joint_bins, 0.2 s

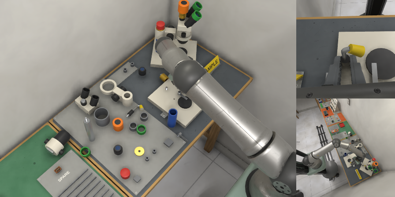R joints -4 68 -38 73 13 87 144, 492 -200 35, -69 -8 -71, -10 99 -1, 15. Torso joints 506. Base. Camera 113 512 1118, 37 -42 -83, -74 -67 1

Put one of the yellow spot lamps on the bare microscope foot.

128 128 128 128 128 129 128 101 128 128 128 128
